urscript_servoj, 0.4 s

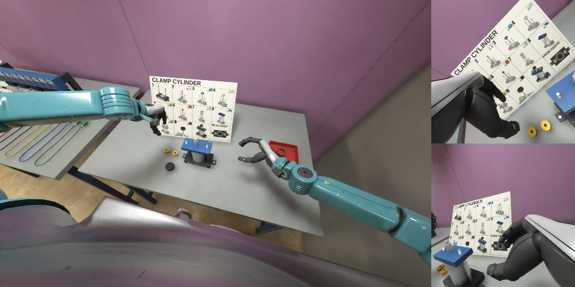R joints 44 43 -82 106 -34 -14 147, 426 -8 154, 2 87 -50, 98 9 19, 46, tips 15 17 125, 21 77 125, 4 77 125. L joints 84 76 -100 126 41 -60 71, 429 326 202, 0 0 -100, -100 -10 0, 29, tips 15 -16 124, 16 -76 125, 6 -43 74. Torso joints 437. Base. Head 14 54. Camera 102 18 634, 57 14 -81, 25 -97 0
servoj([0.7619, 0.7509, -1.4356, 1.8441, -0.5886, -0.2468, 2.5722]) # right
rq_move(134) # right
set_thumb([0.015, 0.017, 0.125]) # right
set_index([0.021, 0.077, 0.125]) # right
set_middle([0.004, 0.077, 0.125]) # right
servoj([1.4653, 1.3229, -1.7423, 2.2042, 0.7208, -1.0528, 1.2478]) # left
rq_move(178) # left
set_thumb([0.015, -0.016, 0.124]) # left
set_index([0.016, -0.076, 0.125]) # left
set_middle([0.006, -0.043, 0.074]) # left
set_torso([0.437])
set_base([0.000, 0.000, 0.0000])
set_head([0.2489, 0.9478])

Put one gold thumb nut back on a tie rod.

servoj([0.7610, 0.7501, -1.4352, 1.8428, -0.5895, -0.2467, 2.5722]) # right
rq_move(132) # right
set_thumb([0.015, 0.016, 0.125]) # right
servoj([1.3360, 1.2885, -1.8725, 2.0257, 0.4975, -0.8532, 1.4036]) # left
rq_move(197) # left
set_thumb([0.015, -0.020, 0.124]) # left
set_index([0.016, -0.072, 0.125]) # left
set_middle([0.006, -0.043, 0.075]) # left
set_base([0.000, 0.000, -0.0001])
